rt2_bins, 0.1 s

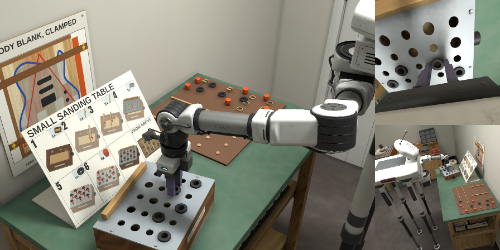R 540 431 965, 1 0 -100, 20 -98 0, 31. Base. Camera 19 1117 1758, 47 -68 -57, -82 -57 0

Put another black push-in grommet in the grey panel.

0 128 128 127 128 128 128 253 128 128 128
